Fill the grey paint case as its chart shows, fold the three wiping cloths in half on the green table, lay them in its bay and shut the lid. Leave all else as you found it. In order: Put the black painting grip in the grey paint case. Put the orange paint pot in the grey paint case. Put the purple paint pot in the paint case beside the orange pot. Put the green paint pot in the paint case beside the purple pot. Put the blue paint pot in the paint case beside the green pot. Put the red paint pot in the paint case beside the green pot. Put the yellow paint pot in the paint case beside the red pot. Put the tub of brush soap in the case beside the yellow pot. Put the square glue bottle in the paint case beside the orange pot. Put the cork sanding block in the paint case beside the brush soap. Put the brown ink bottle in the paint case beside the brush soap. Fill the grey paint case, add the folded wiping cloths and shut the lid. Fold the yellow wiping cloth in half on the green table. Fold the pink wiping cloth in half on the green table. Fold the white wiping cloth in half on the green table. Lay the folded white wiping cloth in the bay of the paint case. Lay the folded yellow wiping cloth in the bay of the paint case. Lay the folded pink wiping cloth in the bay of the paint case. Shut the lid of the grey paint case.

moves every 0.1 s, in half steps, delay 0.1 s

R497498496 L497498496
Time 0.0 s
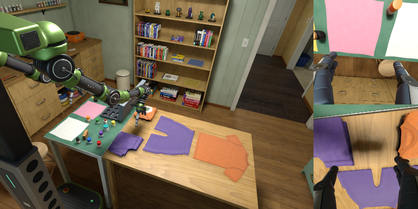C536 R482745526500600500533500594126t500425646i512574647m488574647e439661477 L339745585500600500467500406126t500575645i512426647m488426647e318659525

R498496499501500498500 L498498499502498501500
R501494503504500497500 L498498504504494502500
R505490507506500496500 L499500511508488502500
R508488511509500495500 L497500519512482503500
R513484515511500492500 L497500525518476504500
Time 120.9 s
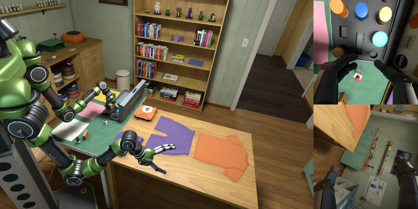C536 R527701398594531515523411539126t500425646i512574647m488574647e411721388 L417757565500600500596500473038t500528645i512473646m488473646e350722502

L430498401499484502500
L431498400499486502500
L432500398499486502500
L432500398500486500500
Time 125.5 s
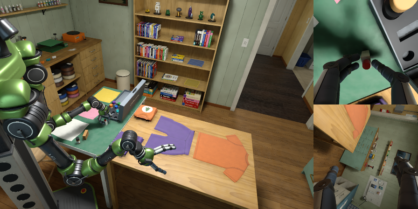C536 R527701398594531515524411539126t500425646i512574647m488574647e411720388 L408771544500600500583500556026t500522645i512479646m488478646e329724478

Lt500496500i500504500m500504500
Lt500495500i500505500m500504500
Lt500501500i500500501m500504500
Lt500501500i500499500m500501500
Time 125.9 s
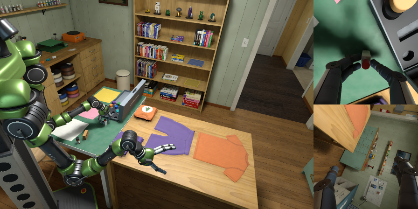C536 R527701398594531515524411539126t500425646i512574647m488574647e411720388 L408771544500600500583500556018t500518646i512483647m488483646e329724478

Lt500496499i500503499
Lt500491497i500506498m500503499
Lt500490496i500508497m500505498
Lt500492497m500506498
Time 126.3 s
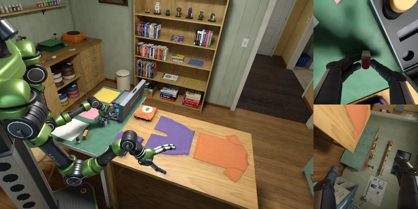C536 R527701398594531515524411539126t500425646i512574647m488574647e411720388 L408771544500600500583500556017t500517645i512483647m488483646e329724478

hold
Lm500507498
hold
hold
L497492501500502500500
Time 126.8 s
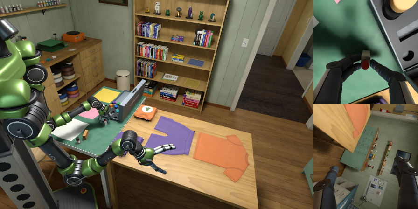C536 R527701398594531515524411539126t500425646i512574647m488574647e411720388 L408771544500600500583500556016t500516645i512483647m488483646e329724478

L499482502500506500500
L498470504500510500500
L499460506500516500500
L498454513500522500500
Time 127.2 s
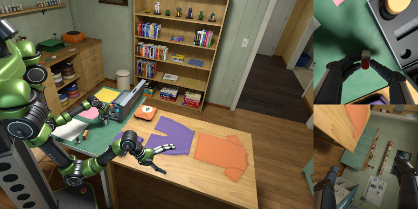C536 R527701398594531515524411539126t500425646i512574647m488574647e411720388 L408769545500600500585500553016t500516645i512483647m488483646e329724478

L497448519500526500500
L497446530500532500500
L496446540500536500500
L494452553500542500500
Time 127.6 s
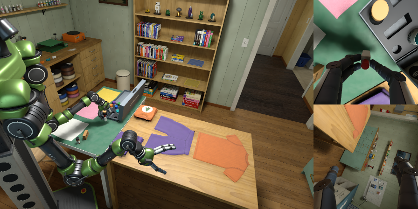C536 R527701398594531515524411539126t500425646i512574647m488574647e411720388 L408761548500600500591500541016t500516645i512483647m488483646e332725480

L493460565500546500500
L492470576500550500500
L491476582500550500500
L489486586500552500500
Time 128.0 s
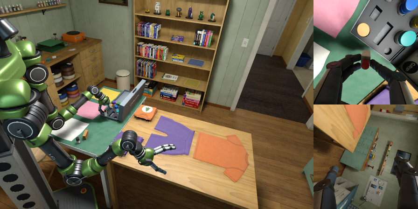C536 R527701398594531515524411539126t500425646i512574647m488574647e411720388 L407755558500600500598500518016t500516645i512483647m488483646e339725487

L488492588500552500500
L490496589500552500500
L490498589500550500500
L491502582500544500500
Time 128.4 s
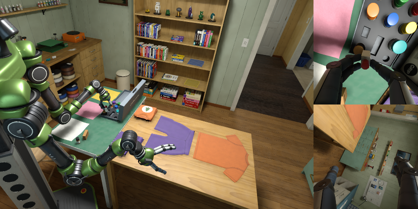C536 R527701398594531515523411539126t500425646i512574647m488574647e411721388 L406754571499600500600501490016t500516645i512483647m488483646e345723500

L491508573500538500500
L493516559500528500500
L494522544500520500500
L495524529
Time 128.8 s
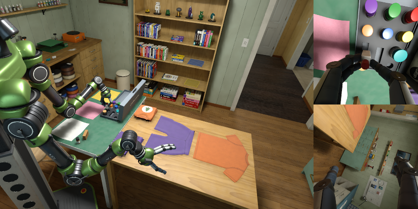C536 R527701398594531515523411540126t500425646i512574647m488574647e411721388 L405756582499600500596501471016t500516645i512483647m488483646e350720511

L497522516500506500500
L498516508
hold
hold
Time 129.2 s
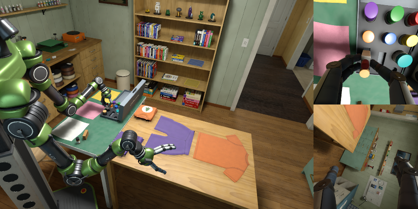C536 R527701398594531515523411540126t500425646i512574647m488574647e411721388 L404759585499600500595501467016t500516645i512483647m488483646e351718515

hold
L499498497
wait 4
L499498497
Lt500493498i500507498m500508497
hold
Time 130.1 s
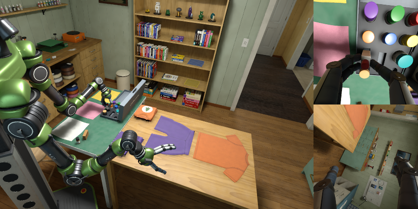C536 R527701398594531515523411540126t500425646i512574647m488574647e411721388 L404760585499600500595501467016t500516645i512483647m488483646e351718515

hold
L499502497
L499506497
L499512497
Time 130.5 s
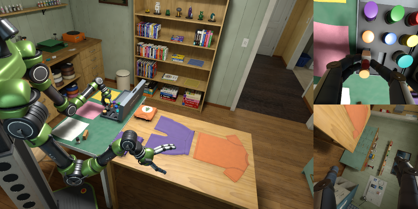C536 R527701398594531515523411540126t500425646i512574647m488574647e411721388 L404760585499600500595501467016t500516645i512484647m488484646e351718514

L499516497
L499518497
L501520498
L501518498
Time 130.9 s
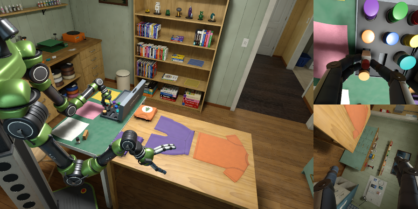C536 R527701398594531515523411540126t500425646i512574647m488574647e411721388 L405763585499600500595501467016t500516645i512484647m488484646e350719514

L499516497
L498514499
L498514499
L498516499
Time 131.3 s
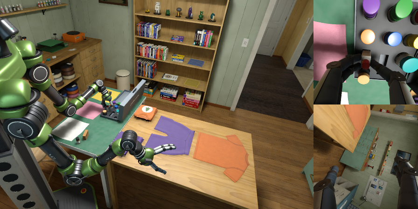C536 R527701398594531515523411540126t500425646i512574647m488574647e411721388 L405765585499600500595501467016t500516645i512484647m488484646e350719514

L498516499
L498516499
L498516499
L499514497
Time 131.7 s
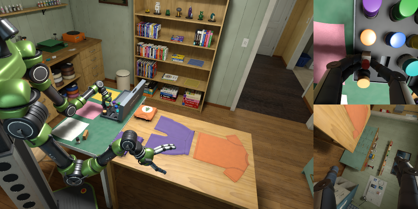C536 R527701398594531515523411540126t500425646i512574647m488574647e411721388 L405768585499600500595501467016t500516645i512484647m488484646e350719514

L499512497
hold
hold
L498500499
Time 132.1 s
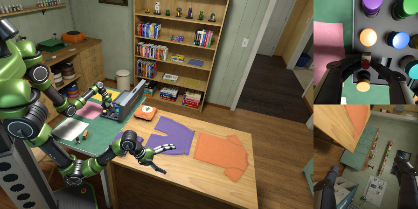C536 R527701398594531515523411540126t500425646i512574647m488574647e411721388 L405770585499600500595501467016t500516645i512484647m488484646e350719513

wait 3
Lt500494498i500505498m500505498
Lt500498499i500502499m500502499
Lt500501500i500499500m500499500
Lt500502500i500498500m500498500
Lt500503500i500497500m500497500
Lt500504500i500496500m500496500
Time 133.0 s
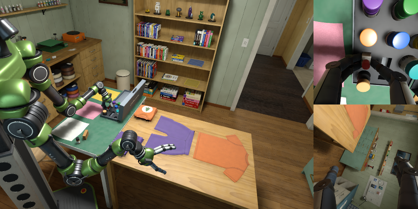C536 R527701398594531515524411540126t500425646i512574647m488574647e411721388 L405770585499600500595501467020t500519645i512482646m488482646e350719513

Lt500506500i500495500m500495500
Li500496500
hold
hold
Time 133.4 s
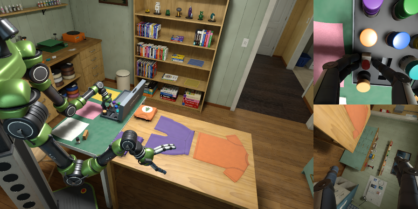C536 R527701398594531515523411540126t500425646i512574647m488574647e411721388 L405770585499600500595501467031t500525645i512477647m488477646e350719513

hold
Lm500499500
Lm500499501
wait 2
L499490497t500503500i500497500m500497500
L499480497
L499468497i500497500
L499460497
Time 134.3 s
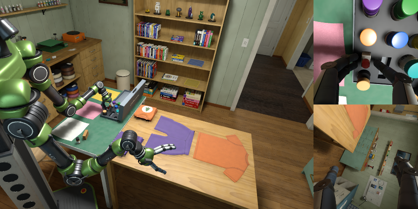C536 R527701398594531515523411540126t500425646i512574647m488574647e411721388 L405769585499600500595501467037t500527645i512474647m488474647e350719513

L496456494
L494452486
L489456472
L484460459500498500500
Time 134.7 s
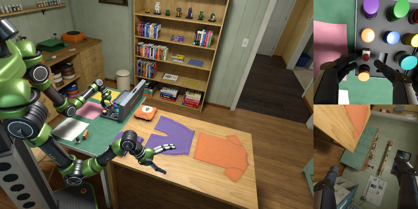C536 R527701398594531515523411540126t500425646i512574647m488574647e411721388 L405763584499600500595501467038t500528645i512473647m488473647e350719513

L480470441500496500500
L473476427500494500500
L470486412500490500500
L467490404500488500500
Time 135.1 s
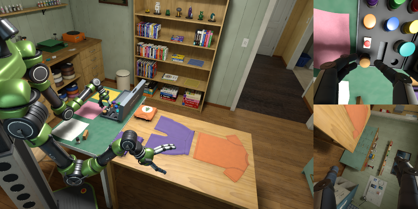C536 R527701398594531515523411540126t500425646i512574647m488574647e411721388 L401758575499600500595501469038t500528645i512473647m488473647e347721507

L463496397498486499500
L464496396498484499500
L465498398498484499500
L467498404500486500500
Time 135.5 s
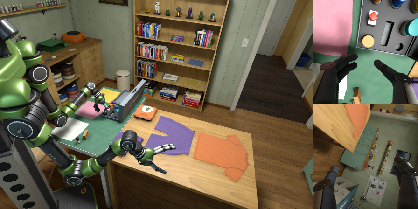C536 R527701398594531515524411539126t500425646i512574647m488574647e411721388 L397757562500600500597500475038t500528645i512473647m488473647e341724493

L471500414500488500500
L475500428500490500500
L482500451
hold
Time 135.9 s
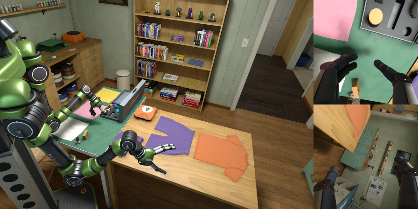C536 R527701398594531515524411539126t500425646i512574647m488574647e411720388 L392757547500600500599500483038t500528645i512473647m488473647e333725480

hold
hold
hold
hold
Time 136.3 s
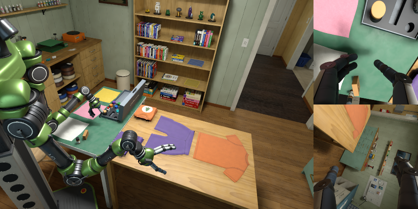C536 R527701398594531515524411539126t500425646i512574647m488574647e411720388 L391757545500600500599500484038t500528645i512473647m488473647e331725477

R496498498
hold
hold
hold
L497500501
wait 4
L501500498
L504500497 B500500502
L506500496500502500500 B500500504
L509498495 B500500506
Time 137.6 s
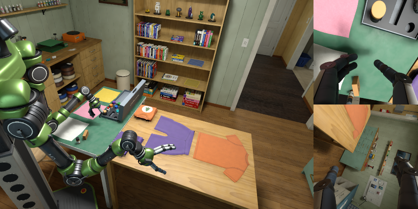C536 R527701398594531515524411539126t500425646i512574647m488574647e411721388 L391757545500600500599500484038t500528645i512473647m488473647e331725477

L512498493500504500500 B500500507
L515498492 B500500508
L519500489500506500500 B500500510
L523500489501506498500 B500500512
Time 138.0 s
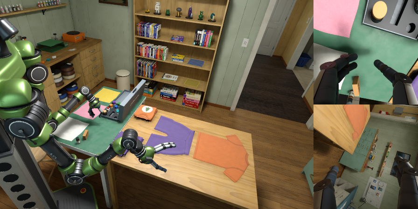C536 R527701402593531517523411540126t500425646i512574647m488574647e412721389 L391757545499600500599501484038t500528645i512473647m488473647e331725477

L526500488501506498500 B500500513
L529498487501508498500 B500500514
L532498485500508500500 B500500516
L535498484500510500500 B500500517
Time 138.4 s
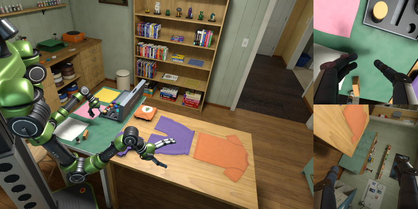C536 R528701409593531520521411541126t500425646i512574647m488574647e413721392 L390757546500600500599500485038t500528645i512473647m488473647e329725478

L537500483498510499500 B500500518
L540500482498510499500 B500500519
L543500481498510499500 B500500521
L545498480500510500500 B500500521
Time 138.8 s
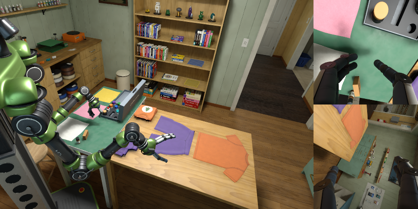C536 R528701417592531524519411542126t500425646i512574647m488574647e415721395 L390757546500600500599500485038t500528645i512473647m488473647e327725479

L546498478500512500500 B500500522
L549498477500512500500 B500500523
L550498475501512498500 B500500524
L553498474501512498500 B500500525
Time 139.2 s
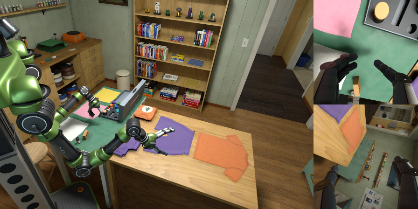C536 R529701430590531531517411543126t500425646i512574647m488574647e416721400 L390757546499600500599501485038t500528645i512473647m488473647e325725481

L554498475501514498500 B500500525
L554500475500514500500 B500500525
L555500474498514499500 B500500526
L555500474498514499500 B500500526
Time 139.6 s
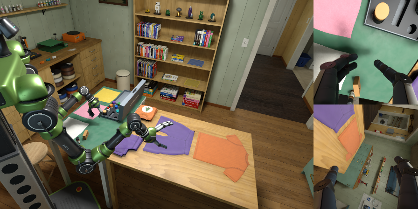C536 R528701443587531537513411544126t500425646i512574647m488574647e418721405 L390757546500600500599500485038t500528645i512473647m488473647e323725482

L557498474498514499500 B500500527
L557498474501514498500 B500500526
L557498474501514498500 B500500526
L557498474501514498500 B500500526
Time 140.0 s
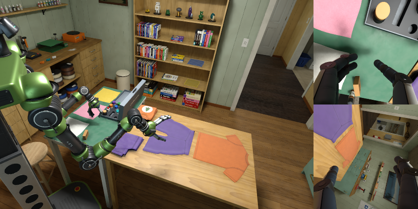C536 R526701457584531543510411545126t500425646i512574647m488574647e419721411 L390757546500600500599500485038t500528645i512473647m488473647e321725483

L555498474500514500500 B500500526
L555500474500514500500 B500500526
L555500474500514500500 B500500525
L554500475500514500500 B500500525
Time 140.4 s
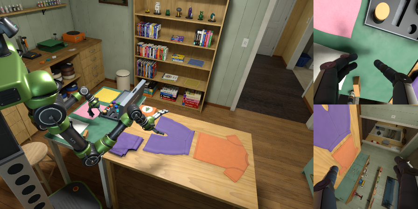C536 R523701471581531549507411545126t500425646i512574647m488574647e420721417 L390757546500600500599500485038t500528645i512473647m488473647e320724484

L553498474500514500500 B500500524
L552498476498512499500 B500500523
L549498477499512497500 B500500522
L546498478499512497500 B500500522
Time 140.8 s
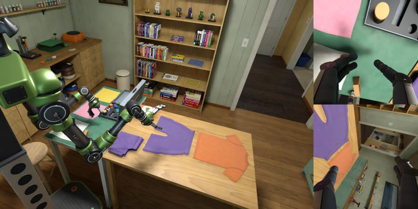C536 R519701483577531555504411546126t500425646i512574647m488574647e420721422 L390757546499600500599501485038t500528645i512473647m488473647e319724485

L545498477501512498500 B500500521
L544498479500510500500 B500500520
L541500480500510500500 B500500518
L537500483500510500500 B500500517
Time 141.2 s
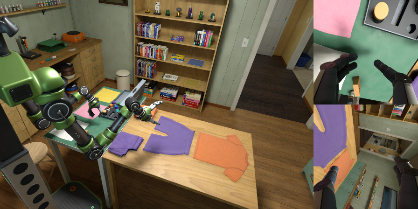C536 R516701494574531559501411546126t500425646i512574647m488574647e420721427 L390757546500600500599500485038t500528645i512473647m488473647e318723485

L535498484 B500500516
L532498485500508500500 B500500515
L529498485500508500500 B500500513
L527498486 B500500512
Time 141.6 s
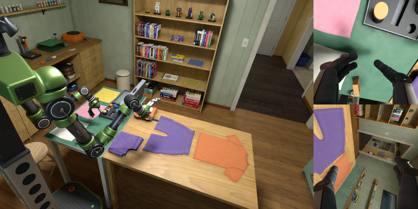C536 R512701502571531563499411546126t500425646i512574647m488574647e420721431 L390757546500600500599500485038t500528645i512473647m488473647e318723485

L523498489501506498500 B500500511
L520498490 B500500509
L515500492500504500500 B500500507
L512500493500504500500 B500500505
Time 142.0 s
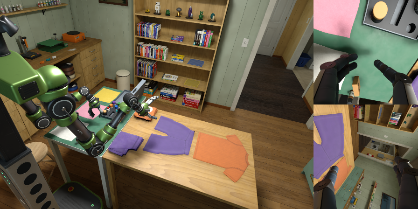C536 R510701507569531565497411546126t500425646i512574647m488574647e420721433 L391757546500600500599500485038t500528645i512473647m488473647e317723486

L510500494 B500500504
B500500503
hold
hold
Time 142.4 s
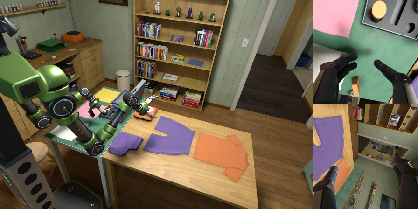C536 R509701509568531566497411546126t500425646i512574647m488574647e420721434 L391757545500600500599500484038t500528645i512473647m488473647e318722486

hold
L492500480500498500500
L485500462500494500500
L477502438500492500500
L471502423500488500500
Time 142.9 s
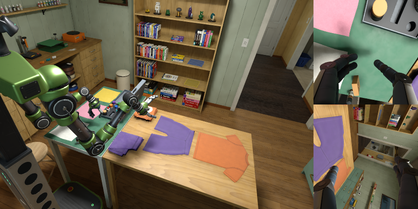C536 R509701509568531566497411546126t500425646i512574647m488574647e420721434 L391757544500600500599500485038t500528645i512473647m488473647e316723484

L466504410500488500500
L465506403500486500500
L464506400500486500500
L463506397498486499500
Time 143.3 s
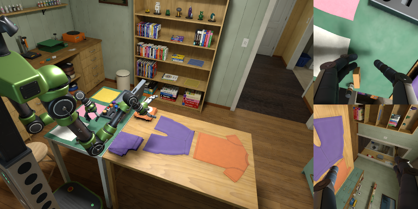C536 R509701509568531566497411546126t500425646i512574647m488574647e420721434 L386758531500600500600500491038t500528645i512473647m488473647e308725475

L465508403498488499500
L466512410498490499500
L472518422500492500500
L475522437500494500500
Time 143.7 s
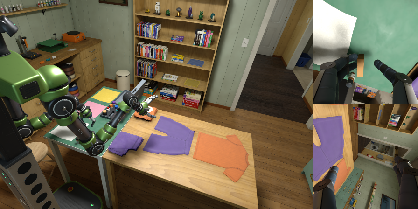C536 R509701509568531566497411546126t500425646i512574647m488574647e420721434 L381759516500600500600500498038t500528645i512473647m488473647e297725465

L482528451
L487532467
L493534479
L495534488
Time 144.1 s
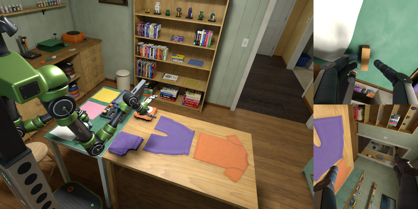C536 R509701509568531566497411546126t500425646i512574647m488574647e420721434 L378763508500600500600500500038t500528645i512473647m488473647e290723461

L495532496
L496528498
L498518499
hold
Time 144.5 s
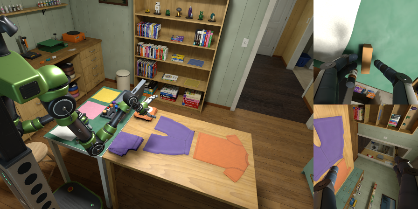C536 R509701509568531566497411546126t500425646i512574647m488574647e420721434 L378768506500600500600500501038t500528645i512473647m488473647e288723460

hold
hold
hold
Lt500495500i500505500m500505500
L503498499
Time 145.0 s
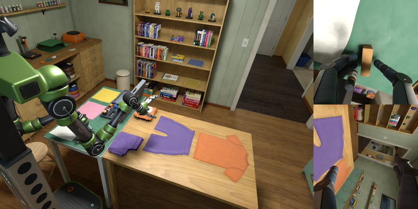C536 R509701509568531566497411546126t500425646i512574647m488574647e420721434 L378770506500600500600500501038t500528645i512473647m488473647e288723460

Lt500495500i500505500m500505500
Lt500495500i500505500m500506500
Lt500495500i500505500m500505500
L498500499t500495500i500505500m500506500
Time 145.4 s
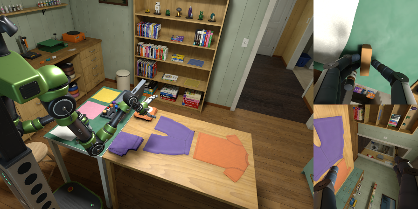C536 R509701509568531566497411546126t500425646i512574647m488574647e420721434 L378770506500600500600500501024t500521645i512480647m488480647e288723460

Lt500495500i500505500m500506500
Lt500501500i500502500m500501500
Lt500496499i500503499m500503499
Lt500492496i500506497m500506497
Lt500488495i500508497m500509496
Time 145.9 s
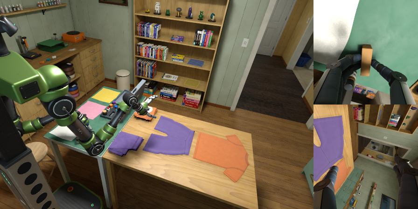C536 R509701509568531566497411546126t500425646i512574647m488574647e420721434 L378770506500600500600500501019t500519646i512483647m488483647e288723460

Lt500489496m500508497
hold
Lm500509497
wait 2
L498488499
L498478499
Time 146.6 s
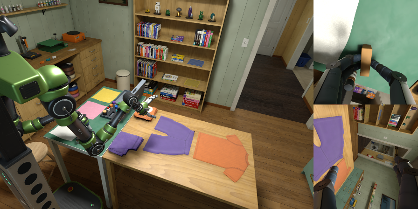C536 R509701509568531566497411546126t500425646i512574647m488574647e420721434 L378770506500600500600500501017t500517645i512483646m488483646e288723460

L498464499
L498456499
L500450500
L501448503
